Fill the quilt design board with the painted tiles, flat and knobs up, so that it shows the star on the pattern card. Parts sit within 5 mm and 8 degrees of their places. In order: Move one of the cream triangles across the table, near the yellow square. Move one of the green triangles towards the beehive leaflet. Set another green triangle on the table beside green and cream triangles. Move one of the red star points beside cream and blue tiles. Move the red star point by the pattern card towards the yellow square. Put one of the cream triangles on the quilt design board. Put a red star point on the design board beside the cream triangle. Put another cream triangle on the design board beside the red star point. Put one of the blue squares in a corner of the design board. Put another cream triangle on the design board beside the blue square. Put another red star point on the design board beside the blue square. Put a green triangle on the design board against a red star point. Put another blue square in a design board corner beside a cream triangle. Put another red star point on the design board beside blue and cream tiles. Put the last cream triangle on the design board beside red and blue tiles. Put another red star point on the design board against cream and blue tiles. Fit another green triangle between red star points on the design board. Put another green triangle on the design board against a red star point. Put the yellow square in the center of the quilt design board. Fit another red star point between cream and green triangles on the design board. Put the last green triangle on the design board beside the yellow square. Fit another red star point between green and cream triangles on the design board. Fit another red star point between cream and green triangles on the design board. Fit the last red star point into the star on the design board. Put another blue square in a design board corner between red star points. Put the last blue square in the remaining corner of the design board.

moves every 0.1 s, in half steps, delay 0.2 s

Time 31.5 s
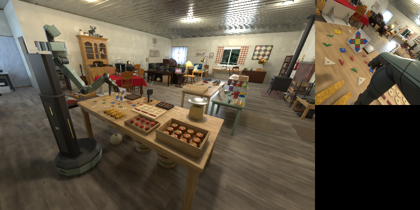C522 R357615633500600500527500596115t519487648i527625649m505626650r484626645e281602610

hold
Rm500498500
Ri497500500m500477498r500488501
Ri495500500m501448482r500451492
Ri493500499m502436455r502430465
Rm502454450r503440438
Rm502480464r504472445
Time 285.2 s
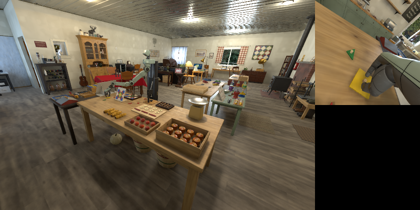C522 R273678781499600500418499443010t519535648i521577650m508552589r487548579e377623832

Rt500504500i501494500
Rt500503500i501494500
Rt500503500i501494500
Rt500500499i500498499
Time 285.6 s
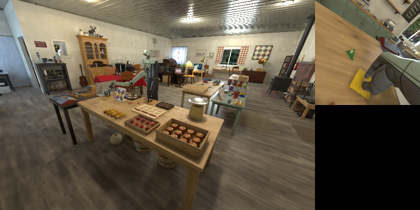C522 R273678781499600500418499443002t519540648i522569651m508552589r487548579e377623832

Rt500504499i500495498m500500498r500500499
R503486501m500500496r500500496
R503460501t501505499
R509436505i501496499m500500496r500500496
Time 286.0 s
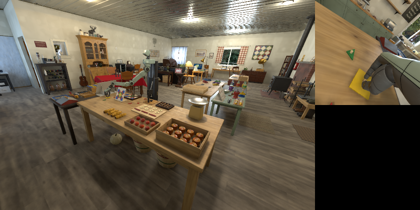C522 R273678781499600500418499443000t519541648i522567650m508552588r487548579e377624832

R522418510m500500496r500500497
R540428517t499497501i499503501m500500505r500500505
R532462514t499501501i499500501
R513492505i500499501
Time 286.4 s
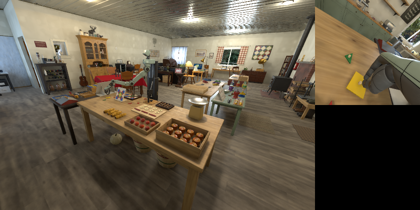C522 R277663783498600499418498443000t520545647i523562649m508552583r487548574e380627833

Rt500504500
Rt500504500
Rt500504500
Rt500504500
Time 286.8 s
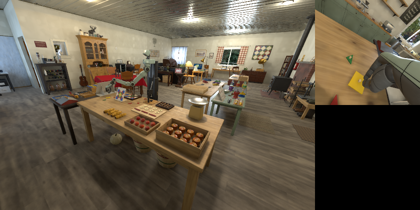C522 R280661784499600500418499443000t519546648i522563650m508552590r487548580e380628834

Rt500502499i500496499m500500499r500500499
Rt501503499i501495499m500500497r500500497
Rt501503499m500499496r500500496
Rm500500496r500500496
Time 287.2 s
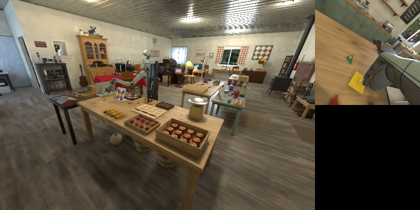C522 R280661784499600500418499443000t519547649i522563651m508552589r487548580e380628834

Ri500496499m500500497
R492504497t500502499i500498499
R476514491t500496500i499505501m500500502r500500502
R471526489t500491500i498513501m500500505r500500504
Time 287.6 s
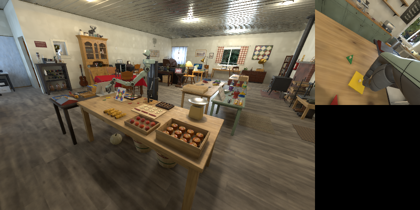C522 R280661784499600500418499443000t520547649i522562650m508552585r487548575e380627833

R474536490t500491500i498516501r500500504
R484538494i498513500
R492532497i499506499
R500522500
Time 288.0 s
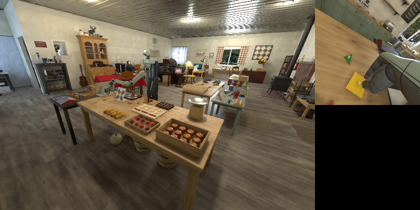C522 R274668782500600500418500443006t519538649i521573651m508552589r487548579e376623832

hold
R500502500
hold
hold
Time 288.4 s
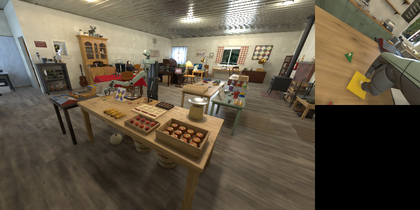C522 R274671782499600500418499443009t519536649i521577650m508552589r487548579e377623832

R500510500
R500528500
R501536497
R499532498
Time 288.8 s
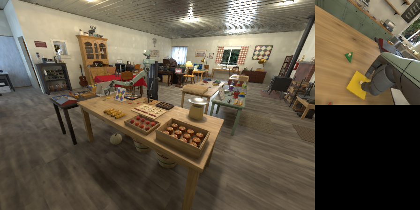C522 R274673782499600500418499443009t519536649i521577650m508552589r487548579e377624832

R500520500
hold
hold
R500500500t500502500i500499500
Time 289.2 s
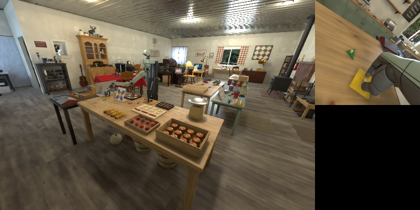C522 R274679781499600500418499443009t519536649i521577650m508552589r487548579e377624832

Rt500505500i500496500
Rt500506500i501495500
Rt500506500i501495500
Rt500505500i501495500
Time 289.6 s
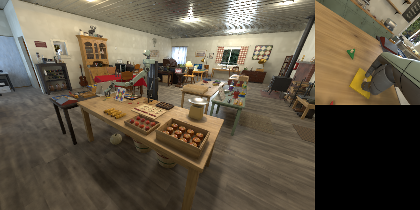C522 R274679782499600500418499443004t519540649i521573650m508552589r487548579e377624832

Rt500505500i500495500
Rt500502499i500499499
Rt501505498i501495498m500500498r500500499
Rt501506498m500499496r500500496
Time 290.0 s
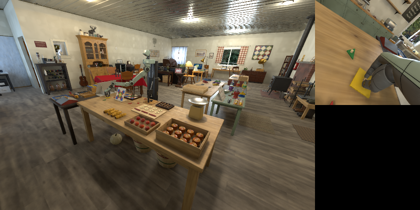C522 R274679781499600500418499443000t519543649i521570651m508552589r487548579e377624832

R500482500
R502454499m500500496r500500496
R517442508500498500500m500500496r500500497
R539446520500494500500r500501497
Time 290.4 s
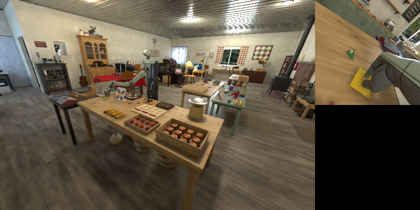C522 R274675781499600499418499443000t520544649i522570650m508552585r487548575e377624832

R554456529500492500500m500500497
R570472535500490500500
R584490542501488497500m500501498r499501499
R594500544
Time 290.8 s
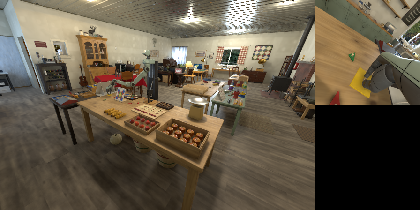C522 R285665787497600499421497439000t520544649i522570650m508552581r487549572e385633837

R600500539501496497500
R607500529501502497500
R610500522500510496500
R610500513500516496500
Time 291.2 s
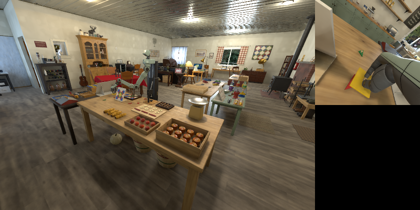C522 R306664795497600499422497437000t520544649i522570650m508553580r486550572e402646843

R610500506501522497500
R610500502501526497500
R611500499501528497500
R612502497501528497500
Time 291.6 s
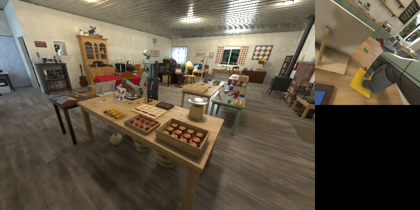C522 R330664797497600499413497450000t520544649i522570650m508553580r486550572e421655846

R612502497501526497500
R612504497500524496500
R612506497500522496500
R609508496501520497500
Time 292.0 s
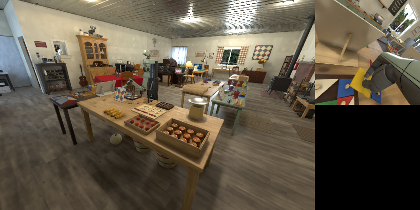C522 R355664796498600499405497469000t520544649i522570650m508553580r486550572e439659851

R609508496501518497500
R603508496501516497500
R594510496501514497500
R565518498501508497500
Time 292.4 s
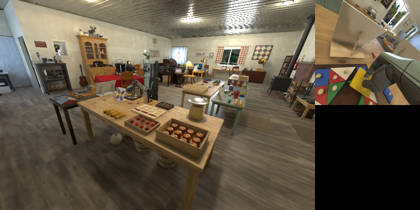C522 R378665795498600499402497482000t520544649i522570650m508553580r486550572e451660860

R530528500501504497500
R510524498
hold
hold
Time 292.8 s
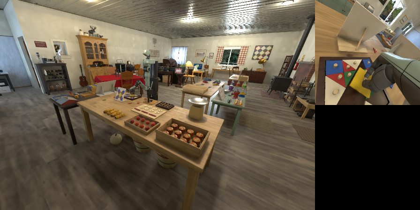C522 R387669795498600500401498487000t520544649i522570650m508553580r486550572e454660865

R500498500499500498500
hold
R500500500
R503508501
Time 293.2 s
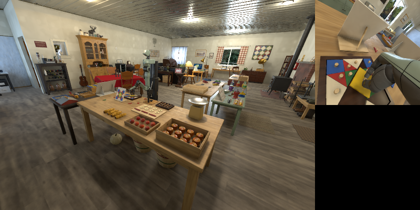C522 R387669795499600500401499487000t520544649i522570650m508553580r486550572e454660865

R505514502
R503516501
R500514500
R500512500
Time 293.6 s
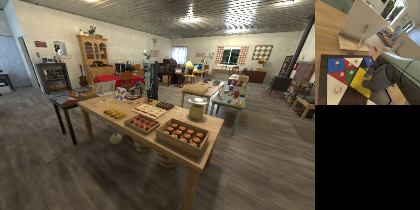C522 R388672795499600500401499487000t520544649i522570650m508553580r486550572e455659867

R500510500
R500506500
R498502501
R498502501
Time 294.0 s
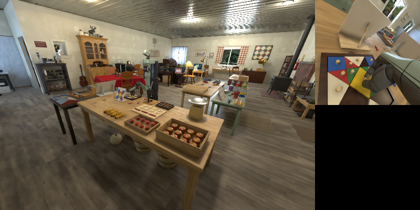C522 R388674795499600500401499487000t520544649i522570650m508553580r486550572e456659868

hold
R500502500
hold
hold
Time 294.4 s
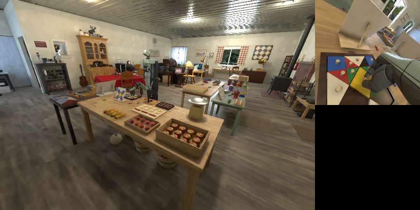C522 R387675795499600500401499487000t520544649i522570650m508553580r486550572e456659868

R500498500500498500500t500504499
Rt500502500i500498500
Rt500499500i500501500
hold
Ri500501500
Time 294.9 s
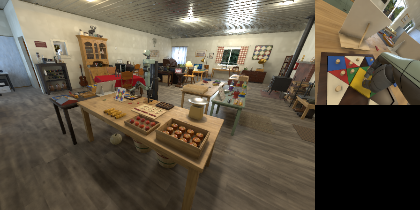C522 R387674795499600500401499486000t519543649i522571651m508553580r486550572e456659868

Rt500499500i500501500
R500498500t500498500i499502500
R498494501t500494500i499505500m500500502r500499502
R493474499m500501504r500499505
R481456497500496500500m500501505r500499506
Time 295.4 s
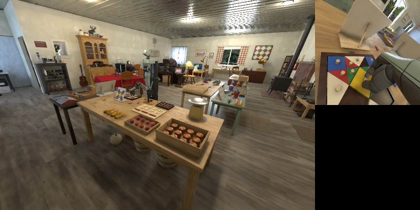C522 R387674795499600500401499486004t519540649i521574650m508553581r486550572e456659868

R448462497500490500500i500501500m499501504r500499505
R417476495501484502500
R399488494501482502500m500500502r501500502
R392494493500480500500m500500502
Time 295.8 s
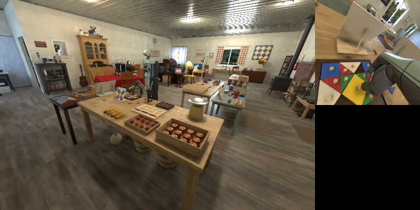C522 R377666794499600500402499479010t519536649i521577650m508554586r486548578e450660859

R390496494500480500500m500500502r500500501
R390498494499480503500
R389498492499480503500m500499502
R390498494499480503500
